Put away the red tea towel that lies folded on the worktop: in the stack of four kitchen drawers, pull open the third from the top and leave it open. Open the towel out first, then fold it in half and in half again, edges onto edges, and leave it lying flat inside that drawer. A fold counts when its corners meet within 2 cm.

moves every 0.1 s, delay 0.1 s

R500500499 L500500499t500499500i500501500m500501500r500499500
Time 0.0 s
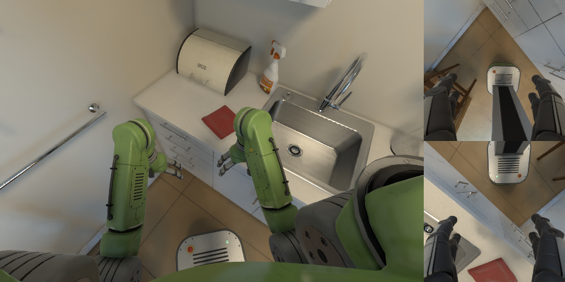C557 R524649314500600500402500482126t518426647i518574647m482574647r482426647e546614245 L451649304500600500598500518126t518574647i518426647m482426647r482574647e448613232

R499498499501501501500t500506500i500494500m500494500r500506500 L498500501500501501500t500494500i500506500m500506500r500494500
R497496500502501502500t500512500i500489500m500489500r500511500 L496500505501502503500t500488500i500512500m500512500r500488500
R492492501503503504500t500511500i500489500m500489500r500511500e500501500 L491501512502504506500t500489500i500512500m500512500r500488500e501506511
R488488502505505506500t500509499i500490499m500490499r500511499 L485503520502506509500t500491500i500511500m500511500r500489500
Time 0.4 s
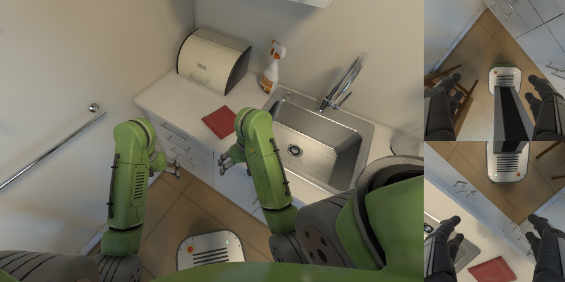C557 R523648314498600502401499483114t518435647i518565647m482565647r482435647e546614245 L450649306497600501599503516114t518565647i518435647m482435647r482565647e448612232

R483482504507507508500t500506500i500489500m500489500r500511500 L479504527503509512500t500494500i500511500m500511500r500489500
R478478505508509510500t500505500i500489500m500489500r500511500 L475505532503511514500t500495500i500511500m500511500r500489500
R473474506508511511500t500506500i500488500m500488500r500512500 L473506535504512516500t500495500i500511500m500511500r500489500
R471472506508512511500t500507500i500489500m500489500r500511500 L472505536505512516500t500493500i500511500m500511500r500489500
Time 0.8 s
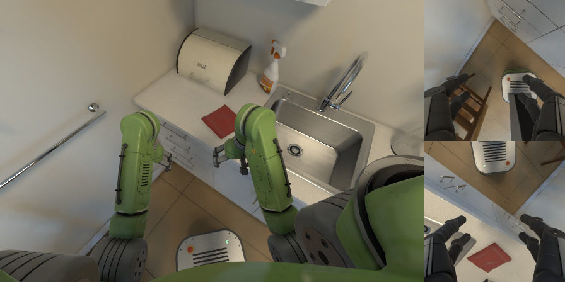C557 R515640316487598512401488494093t518443647i518552647m482552647r482448647e546616246 L440651317481598505598519503092t518557647i518448647m482448647r482552647e448614240

R469470507508512511500t500508500i500489500m500489500r500511500e496503510 L472505535505512516500t500492500i500511500m500511500r500489500e501506510
R468469507507513511500t500508500i500488500m500488500r500512500 L472505535505512517500t500491500i500512500m500512500r500488500
R468468506507513511500t500508500i500488500m500488500r500512500e494498511 L472506534505512517500t500491500i500512500m500512500r500488500
R468469506507513511500t500509500i500488500m500488500r500512500 L472506535505512516500t500491500i500512500m500512500r500488500
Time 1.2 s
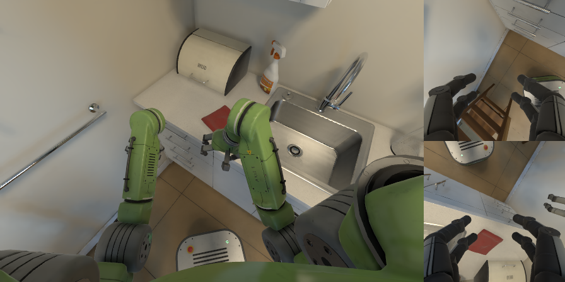C557 R502628320476594526404473509070t518453647i518539647m482539647r482461647e544619250 L428654332461591515591541489069t518547647i518461647m482461647r482539647e448617248

R470471506507512510500t500509500i500488500m500488500r500512500 L472506535505512516500t500492500i500505500m500505500r500495500
R474474505506510509500t500511500i500495500m500495500r500505500e490501512 L472505535505512516500t500490500i500505500m500505500r500495500e500506506
R481481504505507507500t500512500i500495500m500495500r500505500e493498506 L472507534504513517500t500488500
R488487501503505505500t500512500 L473506534505513517500t500495499i500510498m500510498r500490498
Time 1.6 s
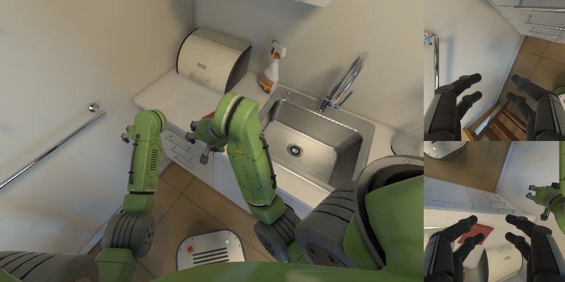C557 R490617323470587539411460521047t518465647i518528647m482528647r482472647e540618255 L416656347445579527576560478050t518535647i518470647m482470647r482530647e448621254

R494494500t500504499i500490498m500490498r500510498 L473506534505513516500t500485496i500525492m500525492r500475492
R498496499501501501500t500513496i500477492m500477492r500523492 L472505535505512516500t500497499i500503499m500503499r500497499
Rt500503499i500496499m500496499r500503499 L472506535505512516500t500499501i500493502m500493502r500507502
Rt500500501i500507502m500507502r500493502 L471507534505513517500i500486504m500486504r500514504
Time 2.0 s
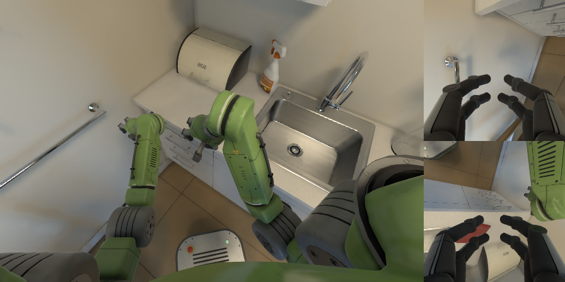C557 R487614324468585542413456523019t518478645i518513643m482513643r482487643e538617257 L404657362434564541556577470025t518525645i518483644m482483644r482517644e447623259

Rt500496502 L473507532504512515500t500502501
Rr500492502 L476506528504511513500
L482504522504509510500
L488503514503506507500
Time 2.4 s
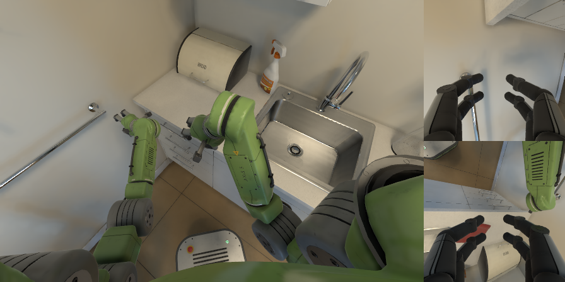C557 R487614323468585542413456523033t518475646i518524647m482524647r482476647e539617256 L393660375431548554535588466039t518528647i518472647m482472647r482528647e445626264

L495500507502503504500
L498499501
L500499499500501501500
hold
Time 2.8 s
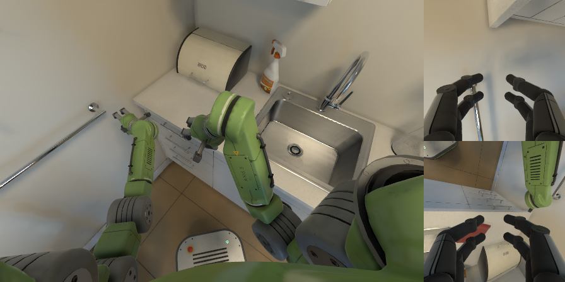C557 R487614323468585542413456523033t518475646i518525647m482525647r482475647e539617256 L391660378430543557529590467039t518528647i518472647m482472647r482528647e444627266

hold
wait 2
L500499498
hold
hold
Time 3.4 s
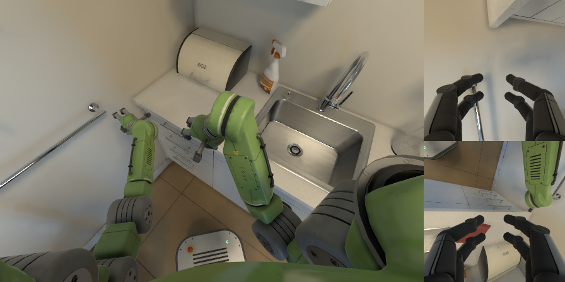C557 R487614323468585541413457523033t518475646i518525647m482525647r482475647e539617256 L391660378430543557528590467039t518528647i518472647m482472647r482528647e444627266

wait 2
L500499500
L498499501502501501500
L495499504503502503500
L492500506504504505500
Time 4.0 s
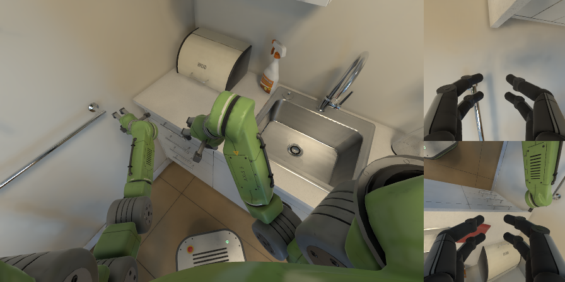C557 R487614323468585541413456523033t518475646i518525647m482525647r482475647e538617256 L390660379431542559527591468039t518528647i518472647m482472647r482528647e443627266

L491500509505506506500
L492500511506508506500
L494500513507510506500
L497499515508513506500
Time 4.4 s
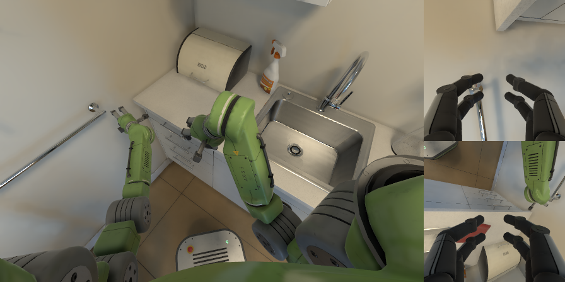C557 R487614323468585542413456523033t518475646i518525647m482525647r482475647e539617256 L387660383433532567517594472039t518528647i518472647m482472647r482528647e442629266

L502496517509516506500
L509492518510519506500
L516487519510522505500e493502498
L525482519510525504500e493499499
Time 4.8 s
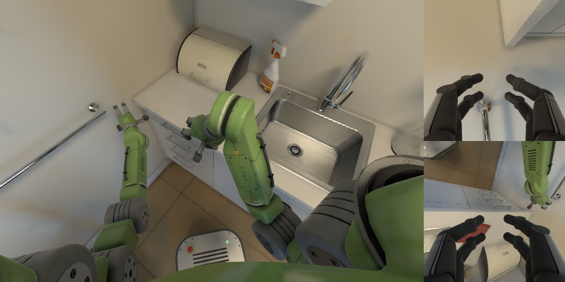C557 R487614323468585542413457523033t518475646i518525647m482525647r482475647e539617256 L389658391449517584504598482040t518528647i518472647m482472647r482528647e440632265

L533479516508527503500
R501500498 L539479512506529503500
L542480507504530503500e494501498
L544487501500530502500e494501499
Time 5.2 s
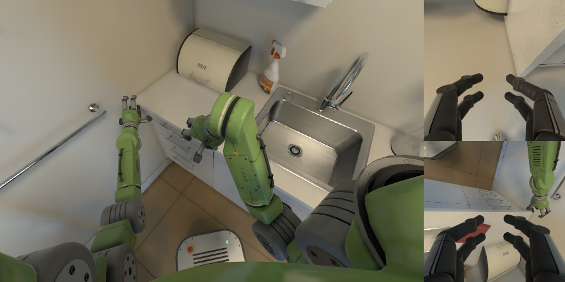C557 R487614323468585542413456523033t518475646i518525647m482525647r482475647e539618256 L403650398483506598495600493040t518528647i518472647m482472647r482528647e437632264

L543495494495529502500e495501499
L539503487492527503500e494500499
L533511482488525503500
L527517478486522503500
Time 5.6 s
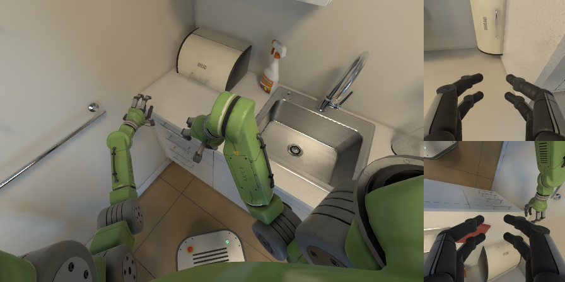C557 R487614323468585541413457523033t518475646i518525647m482525647r482475647e539618256 L421650396521514597488599488040t518528647i518472647m482472647r482528647e435632263

L520520475484519504500
L515522473483516505500
L508521473483513505500
L504521474484510504500
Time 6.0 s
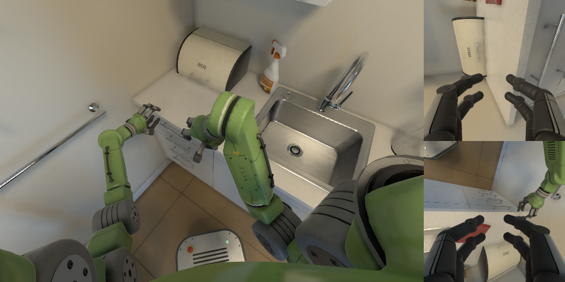C557 R487614323468585541413457523033t518475646i518525647m482525647r482475647e539618256 L429659385542537583478593470040t518528647i518472647m482472647r482528647e434630263

L501518477486508504500
L499514480488506504500
L499510484491504503500
L499507489494502502500
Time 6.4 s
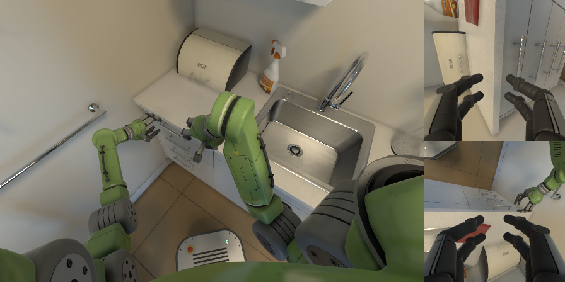C557 R487614323468585542413457523033t518475646i518525647m482525647r482475647e539618256 L429667376547553570469585456040t518528647i518472647m482472647r482528647e433628262

hold
hold
Le499515502
L501499499
Le499515501
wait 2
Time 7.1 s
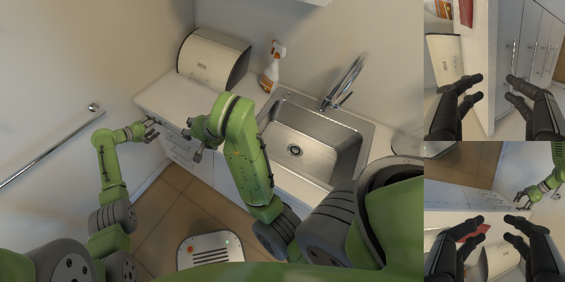C557 R487614323468585542413457523033t518475646i518525647m482525647r482475647e539618256 L429669374547556568468583454040t518528647i518472647m482472647r482528647e433627262

R501500499 L500500499
R501503499e500503501 L500502499e499502502
R501506499e499507501 L501506499e499506502
R500510499e499511501 L501509499e499511502
R500513499e500514501 L501513499e499514501
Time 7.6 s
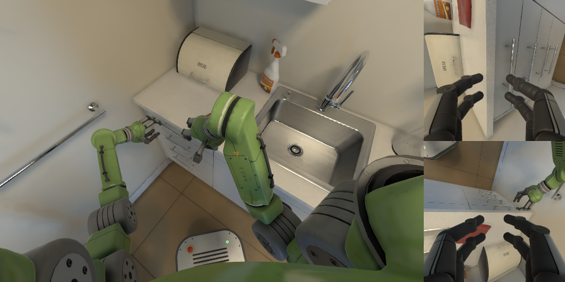C557 R488614323468585542413457523033t518475646i518525647m482525647r482475647e539618256 L429669374547556568468583454040t518528647i518472647m482472647r482528647e432627262

R501517499e500517500 L500516500e499517502
R501520499e500520500 L500519499e499520502
R501523499e500523500 L501522499e499522501
R500525499e500525500 L501525499e499523501
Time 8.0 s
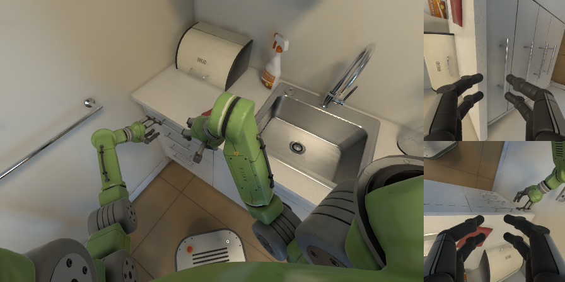C557 R487614323468585542413457523033t518475646i518525647m482525647r482475647e539617256 L429669374547556568468583454040t518528647i518472647m482472647r482528647e432626262

R501526499e500526500 L501526499e499524502
R501526499e500526500 L500526499e499524502
R501524499e500525500 L500524499e499524502
R500523499e500523501 L501522499e499524501
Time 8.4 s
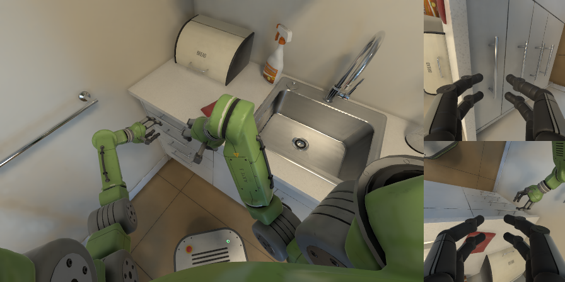C557 R488615323468585542413456523033t518475646i518525647m482525647r482475647e539618256 L429670374547556568468583454040t518528647i518472647m482472647r482528647e432626262

R500523499e500524500 L501522499e500524501
R500523498e500524500 L501523499e499524501
R501523499e500524500 L500523499e499524502
R501523499e500524501 L500523499e499524502
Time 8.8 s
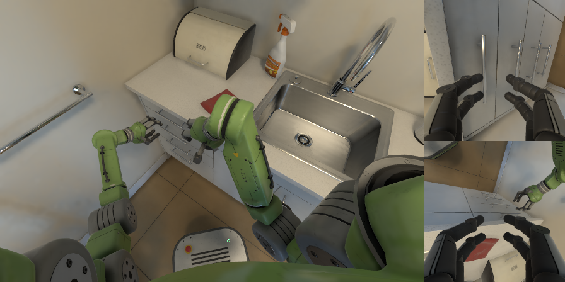C557 R487615323468585542413456523033t518475646i518525647m482525647r482475647e539618256 L429670374547556568468583454040t518528647i518472647m482472647r482528647e432626262

R501524499e500524501 L501523499e499524501
R500524499e500524500 L501523500e500524501
R500522499e500523501 L501521500e499523502
R501522499e500523501 L500522499e499523501
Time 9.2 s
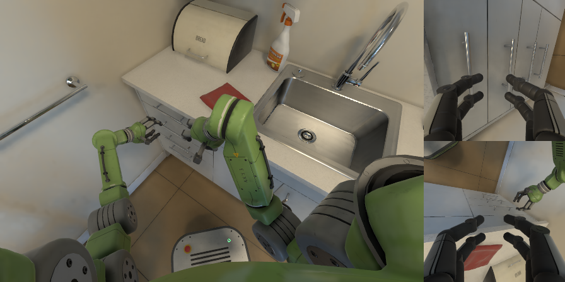C557 R487616323468585542413456523033t518475646i518525647m482525647r482475647e539619256 L429670374547556568468583454040t518528647i518472647m482472647r482528647e432627262

R501521499e500523501 L500521499e499523501
R501523499e500524500 L501523499e499523501
R500522499e500523501 L501521499e500523501
R500523499e500523500 L501523499e499523501
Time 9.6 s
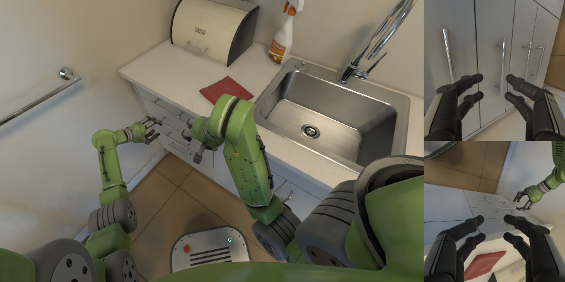C557 R487615323468585542413456523033t518475646i518525647m482525647r482475647e539618256 L429670375547556568468583454040t518528647i518472647m482472647r482528647e432626263

R501522499e500522500 L500521499e499523501
R501522499e500523500 L500522499e499522502
R501521499e500522501 L500521499e499522501
R500522499e500523501 L501522499e499522501
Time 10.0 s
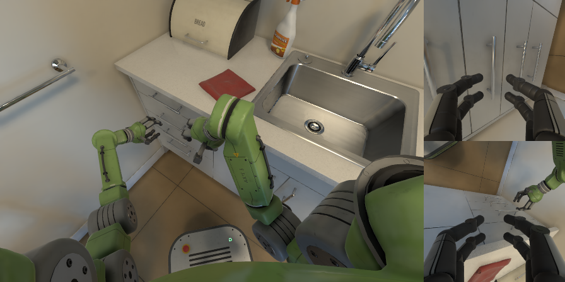C557 R487615323468585542413457523033t518475646i518525647m482525647r482475647e539619256 L429670374547556568468583454040t518528647i518472647m482472647r482528647e432628263

R500521499e500522501 L501520500e499522501
R501522499e500522500 L501521500e499522502
R501522499e500522500 L500521500e499522502
R501522499e500523500 L500522499e499523501
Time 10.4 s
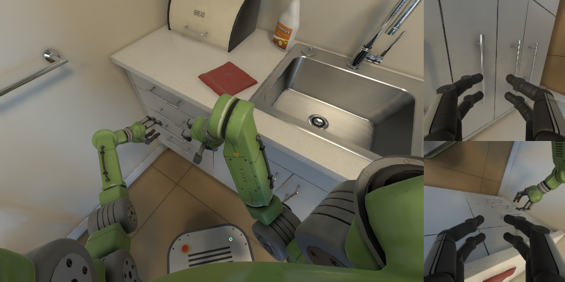C557 R487615323468585542413456523033t518475646i518525647m482525647r482475647e539619256 L429670375547556568468583454040t518528647i518472647m482472647r482528647e432627263

R500522499e500523501 L500522499e499523501
R500522499e500523501 L501522499e500523501
R500522500e500522501 L501521499e500522501
R501521500e500522500 L500521499e500521501
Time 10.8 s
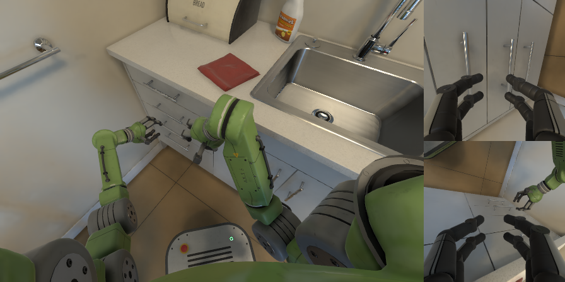C557 R487615323468585542413456523033t518475646i518525647m482525647r482475647e539618256 L429670375547556568468583454040t518528647i518472647m482472647r482528647e432626263

R501521499e500521500 L500520499e499521501
R501520499e500521500 L500520499e499521501
R500520499e500521501 L501519500e500521501
R500520499e500521501 L501520500e499521501
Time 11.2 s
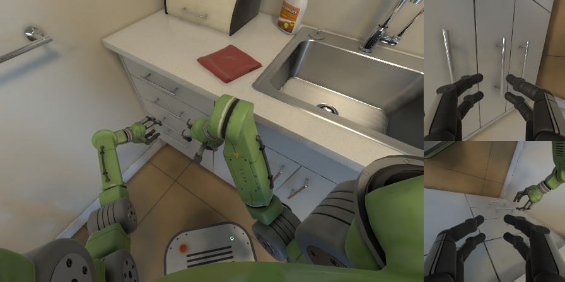C557 R487616323468585542413457523033t518475646i518525647m482525647r482475647e539619256 L429670374547556568468583454040t518528647i518472647m482472647r482528647e432628263

R500519499e500520501 L501519500e499521501
R501517499e500518501 L500516499e499520501
R501514499e499516501 L500513499e500518501
R501509499e499511501 L500509499e500513501
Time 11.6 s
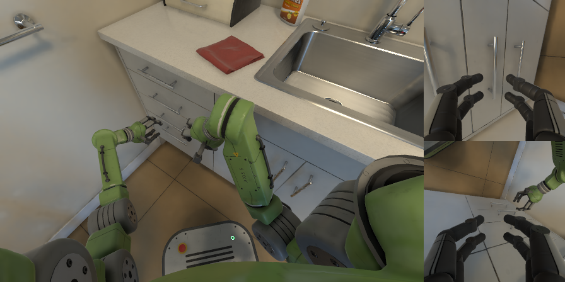C557 R487615323468585541413457523033t518475646i518525647m482525647r482475647e539619256 L429670375547556568468583454040t518528647i518472647m482472647r482528647e432628263

R501505500e499506501 L500506499e500508501
hold
hold
R500500499
